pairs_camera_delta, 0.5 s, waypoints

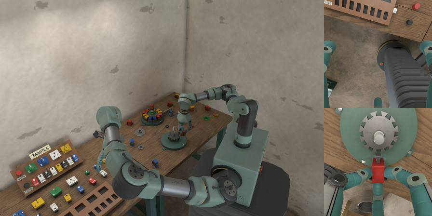R 146 151 1670, 2 84 55, 68 -41 61, 18, tips 0 -18 147, 16 9 147, -12 7 146. L -196 229 1076, 2 83 55, -4 -55 83, 142, tips 0 82 147, 71 -41 147, -71 -41 147. Base. Camera 1159, -2 -84 -55

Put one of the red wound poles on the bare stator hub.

R: position x=+2 y=+17 z=+11 rotation rx=+0.0 ry=-0.8 rz=+0.2 grip=-15 thumb thumb_x=+1 thumb_y=+13 thumb_z=-6 index index_x=-13 index_y=-12 index_z=-8 middle middle_x=+8 middle_y=-6 middle_z=-4 | L: position x=+0 y=+0 z=+0
